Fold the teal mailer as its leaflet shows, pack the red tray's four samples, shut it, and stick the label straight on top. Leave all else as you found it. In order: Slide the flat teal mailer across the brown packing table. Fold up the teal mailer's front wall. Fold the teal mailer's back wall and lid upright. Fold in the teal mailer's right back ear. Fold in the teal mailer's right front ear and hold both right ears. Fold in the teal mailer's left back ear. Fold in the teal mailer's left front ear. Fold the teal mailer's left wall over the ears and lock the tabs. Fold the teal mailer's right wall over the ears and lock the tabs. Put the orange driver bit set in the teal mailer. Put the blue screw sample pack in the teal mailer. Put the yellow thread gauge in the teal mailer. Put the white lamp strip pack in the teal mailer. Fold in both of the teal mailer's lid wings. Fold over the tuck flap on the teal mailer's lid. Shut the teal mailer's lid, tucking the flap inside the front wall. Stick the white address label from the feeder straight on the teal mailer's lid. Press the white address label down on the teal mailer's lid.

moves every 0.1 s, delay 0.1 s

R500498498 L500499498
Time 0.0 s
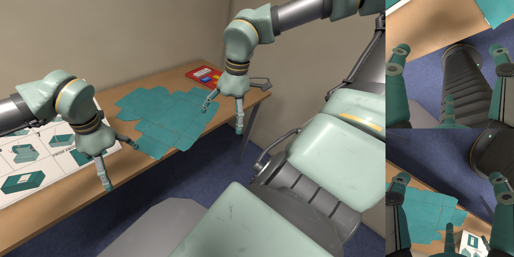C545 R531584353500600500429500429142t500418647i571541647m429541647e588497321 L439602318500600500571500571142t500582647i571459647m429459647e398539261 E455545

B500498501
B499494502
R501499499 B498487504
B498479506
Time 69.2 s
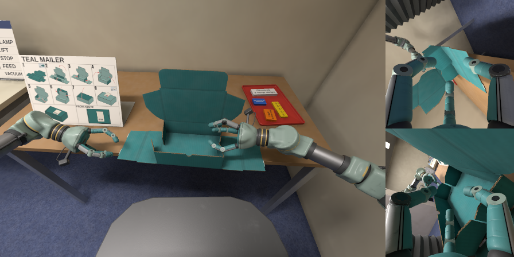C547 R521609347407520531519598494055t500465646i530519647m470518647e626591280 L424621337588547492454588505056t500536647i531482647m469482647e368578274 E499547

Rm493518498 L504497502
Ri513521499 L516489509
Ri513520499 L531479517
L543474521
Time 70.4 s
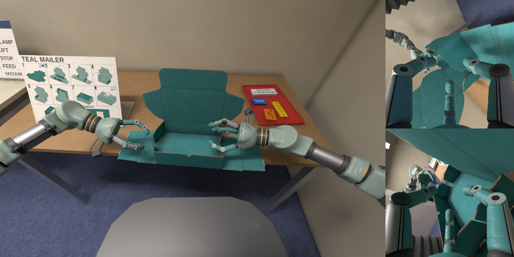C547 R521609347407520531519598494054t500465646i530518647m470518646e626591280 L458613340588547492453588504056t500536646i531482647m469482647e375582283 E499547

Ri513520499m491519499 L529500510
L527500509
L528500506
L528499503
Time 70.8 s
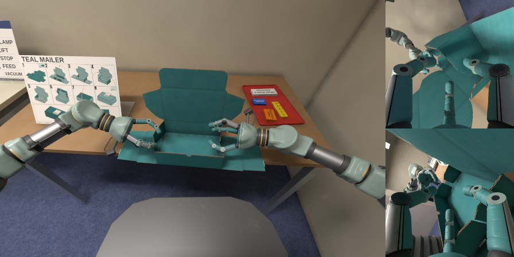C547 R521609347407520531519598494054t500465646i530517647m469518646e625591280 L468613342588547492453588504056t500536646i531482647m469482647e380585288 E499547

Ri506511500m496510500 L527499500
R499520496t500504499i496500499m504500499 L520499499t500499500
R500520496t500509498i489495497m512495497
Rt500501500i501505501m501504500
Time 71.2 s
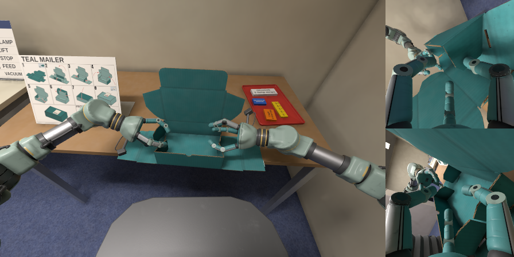C547 R521610347407520531519598493046t500467646i527511645m470509646e625592279 L475613342588547492453588504056t500536647i531482647m469482647e382586291 E499547

Rm497510502
Ri506515503m495516503
Ri506517503m496518503 L499500499
Ri506518502m496520502 L495500500
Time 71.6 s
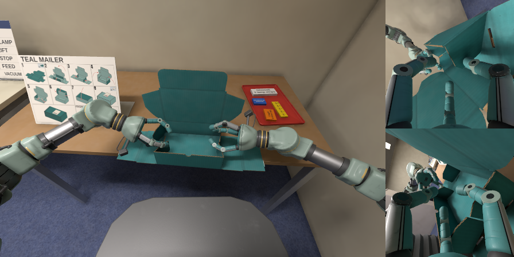C547 R521611346407519531518598493044t500467646i526506645m470503645e625593278 L476613342588547492453588504056t500536647i531482647m469482647e382586290 E499547

Ri507520502m496521501 L490500501
Ri508521502m497522501 L486499503
Ri509521502m497522500 L482499503
Ri510520502m497523500 L473498502
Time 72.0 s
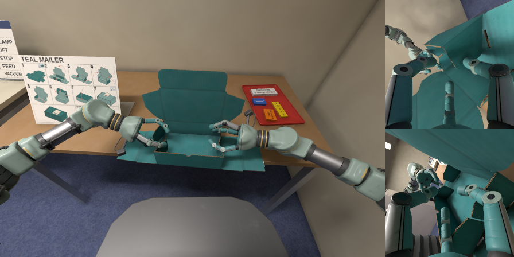C547 R521610347407519531518598493046t500467646i526509646m469507646e625593279 L473613342588547492453588504056t500536647i531482647m469482647e381585290 E499547

Ri510521502m496523500 L462497501
Ri510521501m496523499 L451497499
Ri510522501m496524499 L444496499
Ri511523500m496524499 L442496498
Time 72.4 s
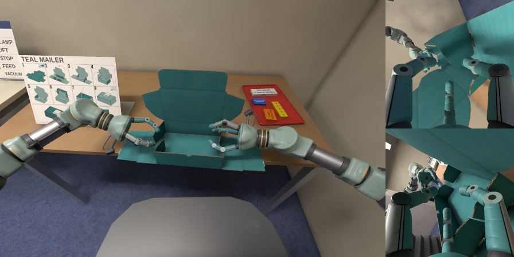C547 R521610347407519531518598493048t500467646i527512646m470511646e625592279 L462612343588547492453588504056t500536647i531482647m469482647e377583286 E499547

Ri511523500m496525499 L442497498
R499518497i511523500m497525498 L444504495
Rm497525498 L447514492
Ri511522500m496524498 L450523489
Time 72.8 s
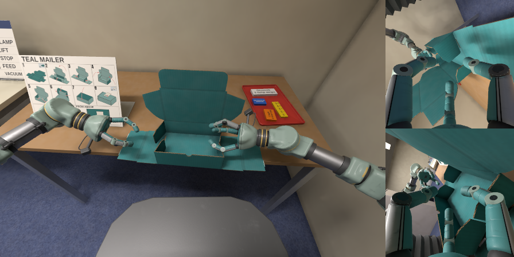C547 R521609347407520531518598493049t500467646i528515646m471515647e626592279 L443612342588547492453588504056t500536647i531482647m469482647e371578280 E499547

Ri512522500 L455527488
L469521491
Ri512522500 L484511495
hold
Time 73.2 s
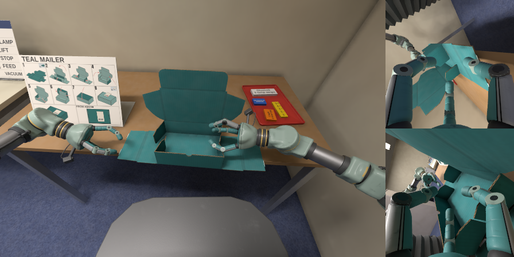C547 R521609347407520531518598493050t500467646i528516647m471517646e626591280 L427620338588547492453588504056t500536647i531482647m469482647e369578275 E499547

Ri512523500
hold
Ri513523500m495523499
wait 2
Rm495522498 L503500502
hold
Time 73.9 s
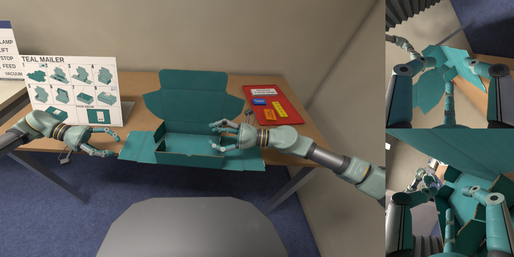C547 R521609347407520531518598493051t500467646i528516647m470518647e626591280 L426621338588547492453588504056t500536647i531482647m469482647e369578275 E499547

hold
Ri513523499m496521497
hold
Ri514523499m496521498
hold
L506496504
Rm495521498 L519486512
L533476520
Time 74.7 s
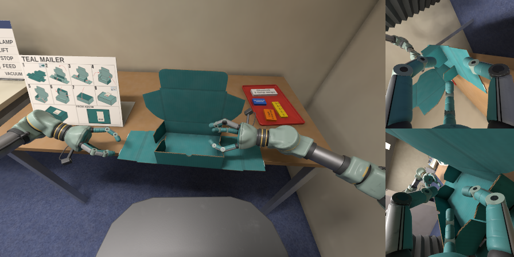C547 R521609347407520531518598493051t500467646i529517647m471517647e626591280 L427620339588547492453588504056t500536647i531482647m469482647e369578276 E499547

Rm494521498 L543473526
Rm494521499 L548478528
L549488530
L549496530
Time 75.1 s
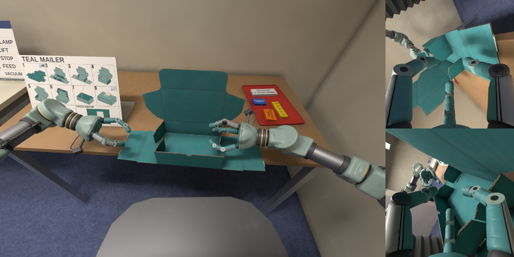C547 R521609347407520531518598493051t500467646i529517647m471517646e626591280 L438613346588547492453588504056t500536647i531482647m469482647e373578283 E499547

L549501531
L548502529
Rm495520498 L547502524
Ri515523499 L543502517
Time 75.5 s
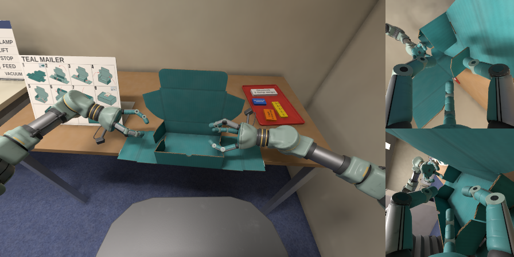C547 R521609347407520531518598493051t500467646i528517647m471518647e626591280 L456613356588547491453588504056t500536647i531482647m469482647e385582296 E499547

L537500506
Ri514523500 L531500497
Rm495519499 L528500492
L528500492
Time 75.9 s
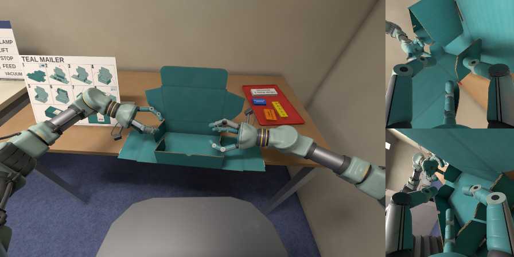C547 R521609347407520531519598494052t500467646i530516647m471518647e626591280 L466613358588547492453588504055t500536647i531482647m470482647e389583299 E499547

R500522497500499503500 L529500495
R500522497499499503500i511523499 L527500498t500501500m499500500
R499523497i510523499 L519500500
R498522496499499503500
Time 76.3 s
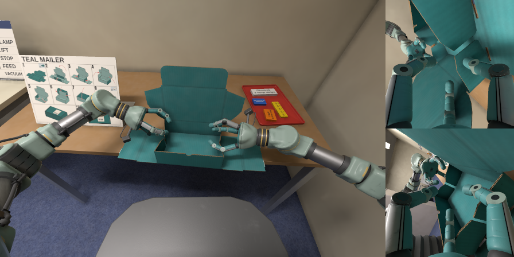C547 R521609347407520531519598493053t500467646i532516647m470518647e626591280 L475613356588547492453588504055t500536647i531482647m470482647e391585300 E499547

Ri509525499m495518499 Lm498499499
hold
Ri508525499 Lt500499500
R499522496i507526499m496518499 L500500501
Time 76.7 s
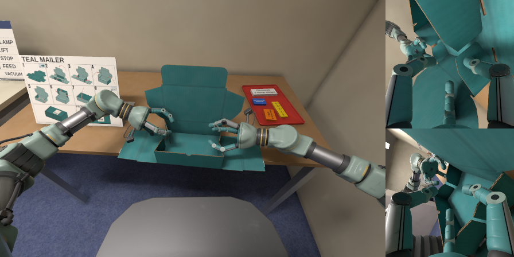C547 R521609347407520531519598493053t500467646i531515647m470518647e625591280 L477613356588547492453588504056t500537647i531482647m469482646e391586300 E499547

L495499501
Rm496517499 L489499501
Ri506526499 L484499501m498500501
Ri506527499 L479499498
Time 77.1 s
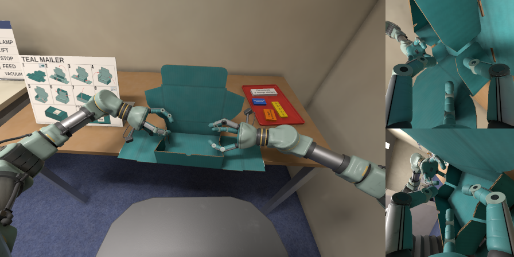C547 R521609347407520531519598493052t500467646i531515647m470517647e625591280 L475613356588547492453588504056t500536647i531482647m469481646e390585300 E499547

L469499492
Rm497517499 L458498485
L449497479
Ri509527498 L445496476m501500500
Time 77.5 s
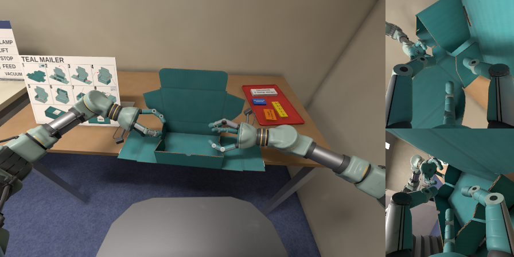C547 R521609347407520531519598493051t500467646i528516647m470517647e625591280 L464613353588547492453588504056t500536647i531482647m468482647e382583293 E499547

L443495475
L444498476
Ri510527499 L445505477
L447515480
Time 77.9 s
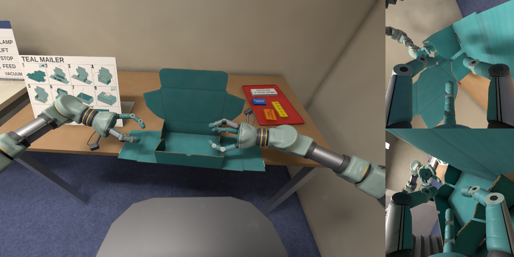C547 R521609347407520531519598493050t500467646i527516646m470517647e625591280 L445612345588547492453588504056t500536647i531482647m468482647e373579282 E499547

Ri511528499 L448524482
L454526485
Rm498517499 L470519490
L486510495
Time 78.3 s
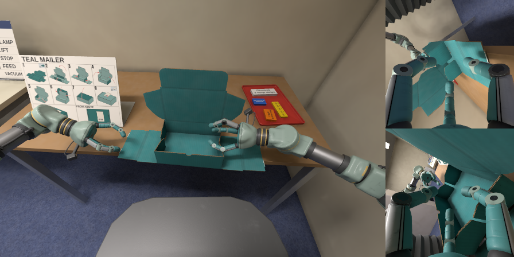C547 R521609347407520531519598493050t500467646i528516647m470517647e626591280 L430618340588547492453588504056t500536647i531482647m468482647e369578276 E499547

Ri512528498
hold
hold
Ri512529499 L502511501500500499500
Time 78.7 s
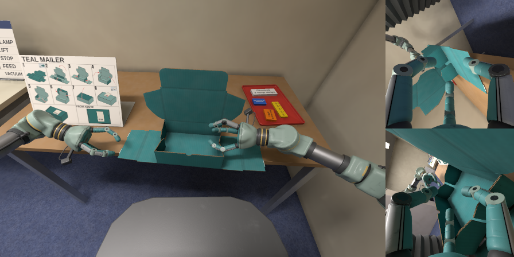C547 R521609347407520531519598493050t500467646i528516646m471517647e626591280 L426621338588547492453588504056t500536647i531482647m468482647e369578275 E499547

L503522501500500498500
Ri513529499m497516498 L507527501499501497500
L512522501499501497500
L518513500499501497500
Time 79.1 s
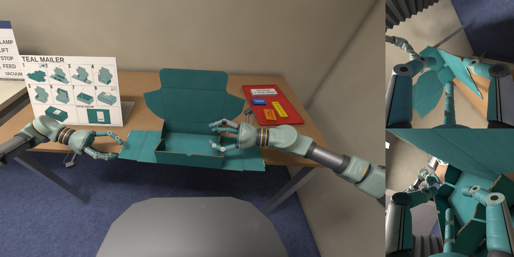C547 R521609347407520531519598493050t500467646i529516647m472516646e626591280 L427628338589544491456590504056t500536647i531482647m468482647e371583277 E499547

Rm496517499 L521504499500500498500
L517492499500500497500
Rm495518500 L511481500500500497500
L507472502499500495500
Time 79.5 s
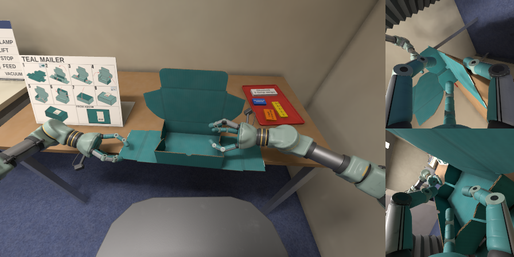C547 R521609347407520531519598493050t500467646i529516647m472516646e626591280 L433627338591541491459591504056t500536647i531482647m468482647e372584277 E499547

Rm494518500 L508466505499500495500
L512460510499500493500
L517455516499500492500
L523452520499500491500
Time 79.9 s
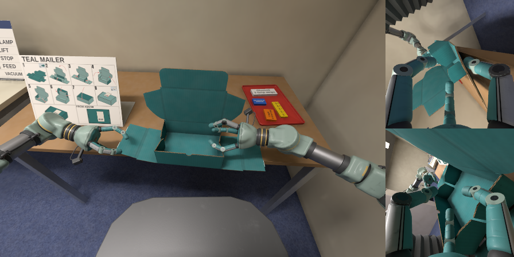C547 R521609347407520531519598493051t500467646i529517647m471517647e626591280 L436615340593535490465594503057t500537647i531482647m468482647e371582278 E499547

Ri513529498 L528454521499500491500
L534458521499500491500
L538462520499500490500
L543467518499500490500
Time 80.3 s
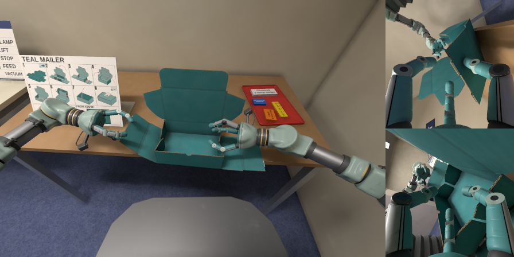C547 R521609347407520531519598493051t500467646i529517647m471517647e626591280 L444601346596526490474596502057t500537647i531482647m468482647e374581283 E499547

Rm495518499 L546471515500500491500t500498500
L550477508500499493500
L552483502500499494500
Rm494518499 L551491498
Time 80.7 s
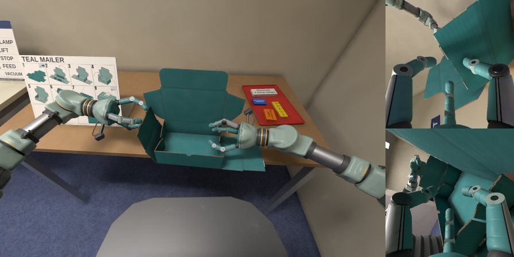C547 R521609347407520531519598493051t500467646i529516647m471517647e625591280 L461591350598516490484599502056t500536647i531482647m468482647e381584290 E499547

Ri514529498 L548497497
L545506497499500499500
L539513497
L516521499
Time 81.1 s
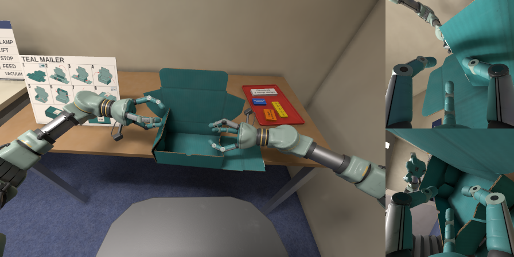C547 R521609347407520531519598493051t500467646i529516647m471517647e626591280 L474591349598514490486599501055t500534646i531482647m468482647e384587292 E499547

L490526501t500502500
L470529504
L464531504500500501500t500505501
R499517496500500504500 L472532504500500502500t500506501
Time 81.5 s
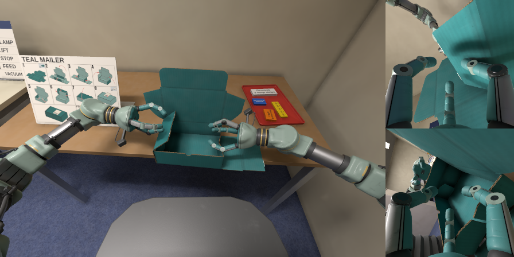C547 R521609347407520531519598493051t500467646i529517647m471517647e625591280 L472599349599514490486599501053t500531645i531482647m468482647e385590292 E499547

R499513496501500504500 L485532502500500504500t500507501
R499512496i514529498 L496524501t500508502
R499513497501499503500m495516499 Lt500505501
Ri512525498 Lt500499500
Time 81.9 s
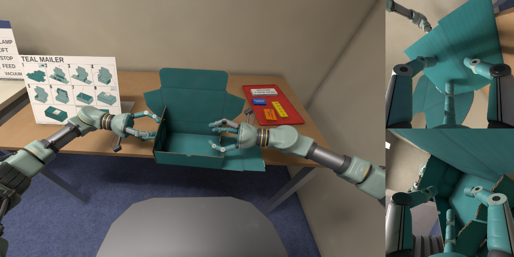C547 R520608346407519531519598494055t500467646i530522647m470520647e626591279 L466609349598517490483599501058t500539647i531481647m468482647e385592290 E499547

Ri512523499m496513500
Ri511522499m496512500
Ri510521499m496511500
Ri509519498m497510499 Lt500499500i501501500
Rt500497500i511520498m494511499
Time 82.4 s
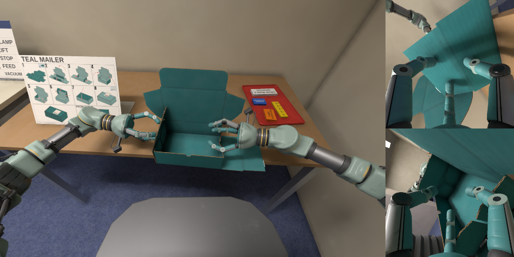C547 R520608346407519531519598495056t500467646i531523648m469520647e626591279 L466609349598517490483598501056t500536647i531482647m468482647e385592290 E499547

R499514498i511519498m494511499
R498513498t500494501i515520498m490513499 Li501501500
R497512498
R497512498t500497500i516519497m491513498
R497512499m493512499
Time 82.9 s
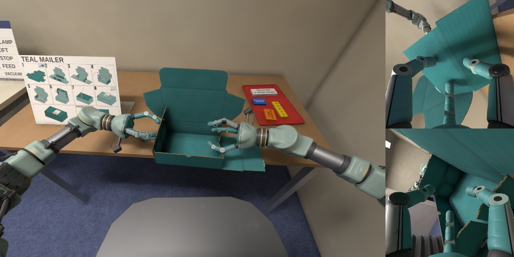C547 R520608346407519531519598495065t500461647i533524647m465521647e625591280 L466609349598517490483598501056t500536647i531482647m468482647e385592290 E499547

R498512499i514517498m494511499
R498512499i513516498
Ri512515498m496510499
Rm497509499
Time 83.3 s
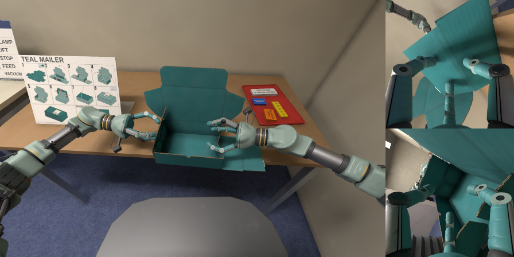C547 R519608346407519531518598495068t500460647i536523647m462522647e625591280 L466609349598517490483598501056t500536647i531482647m468482647e385592290 E499547

Ri510515498m499509499
R500512498i509515499m499508500
Ri508514499m500508500
Ri507514500m500508500 L502501500500500501500
Ri506514500m501508500 L503506501501500502500
L505512501501501505500
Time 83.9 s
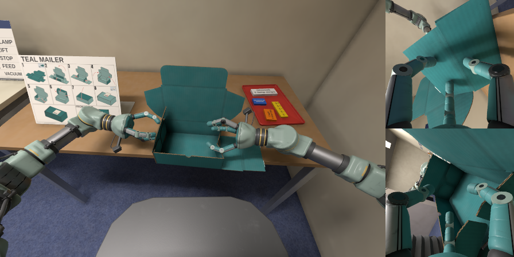C547 R519608346407519531518598495068t500460647i538521647m463521647e625591280 L466609349598517490483598501056t500536647i531482647m468482647e385592289 E499547

Ri505514499m501508499 L507513501501501509500
Ri504513499m501508499 L508511501501501513500i500501500
L508508500502500516500i499501500m500502500
Ri503513500 L509509500502500518500
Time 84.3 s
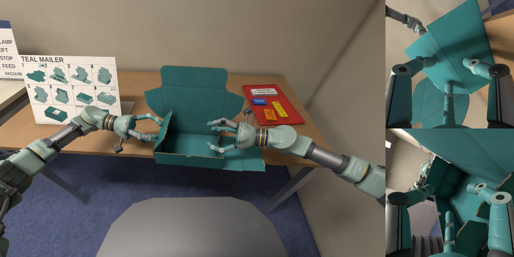C547 R519608346407519531518598495066t500460647i537521647m465520646e625591280 L467612349596525489475597502057t500536646i532480647m469479647e385590291 E499547

L509511499502500518500i499504500m500505500
Ri502513500m500508500 L508513499501500517500
Ri502512499 L506511500501499513500i498506499m500506499
Ri502512499m500508500 L504507500i498507499m500507499
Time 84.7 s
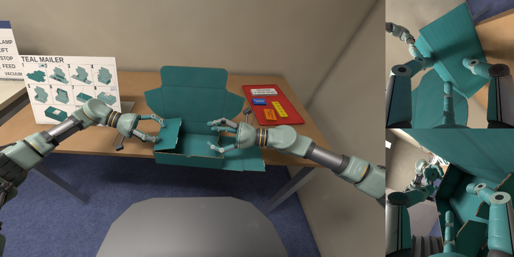C547 R519608346407519531518598495065t500460647i536521647m465520646e625591280 L469616349589545490455589505058t500535646i532479647m469479647e384585294 E499547

Lt500502500
Ri503513500m500509500 L502502500500500501500t500502501m499506500
Li497505500m499506500
hold
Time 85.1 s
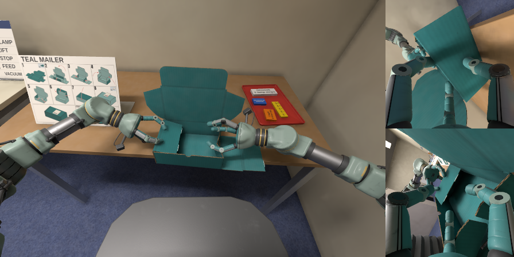C547 R519608346407519531518598495063t500460647i535520647m466519647e625591280 L470617349587549491452587505056t500536646i532482646m469481646e384584294 E499547

Ri503512500 Li497505500
L503502500500500504500
Rm499509499 L506502499501500511500
L508502499501500518500m499505500
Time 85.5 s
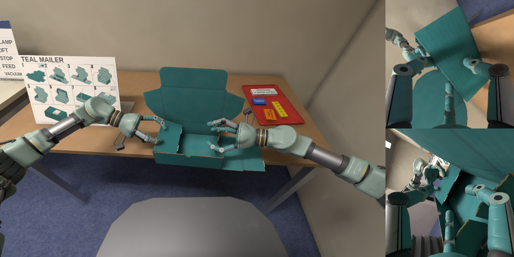C547 R519608346407519531518598495063t500460647i534520647m466519647e625591280 L470617349586550491450587505056t500536647i531482647m469482646e384583295 E499547

L509502499502500521500i498504499
Rm498510500 L510503499502500522500
Ri504512500 L509504499502500523500m500503500
Rm497510500 L509506499502500523500i500502499
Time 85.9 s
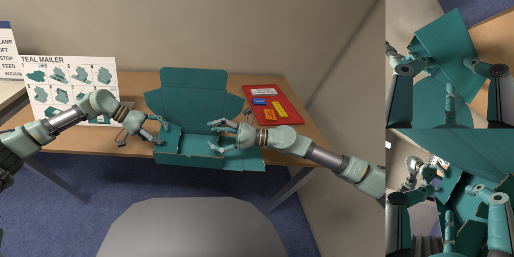C547 R519608346407519531518598494062t500460647i534520647m466519647e625591280 L472617349573568492432573507055t500537647i529484646m468484647e386575300 E499547

Ri505511499 L508508499502500523500m500502500
Rm498510499 L508510499502500523500t500499500i501501500
L508511499502500523500m500501500
Ri506512500m497510499 L507512499502499523500i501501501
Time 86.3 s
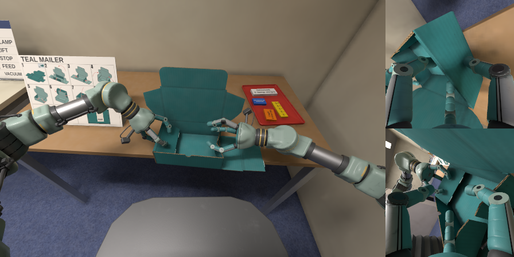C547 R519608346407519531518598494062t500460647i533520646m466519647e625591280 L473619349556583494418556509055t500537647i529484646m468484647e390570304 E499547

L507513499502499523500t500498499i501501501
Ri507512500m497511500 L506513499502500523500i501500500
L506513499502500523500i501500500m501501500
Rm497511500 L505513499502500523500i501500500
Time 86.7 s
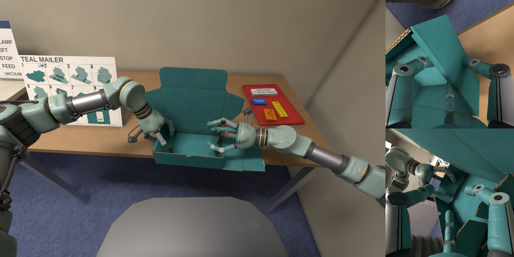C547 R519608346407519531518598494062t500460647i533520646m466519646e625591280 L475624349533594496406533510056t500537647i531483647m468483647e398564311 E499547

Ri508512500 L505514499503500523500t500498500
L502512499502500520500t500495499i493504498m507504498
L499508500502500514500t500484495i479511492m520512492
Ri509512501 L496503501501499508500t500473490i468518484m532518484
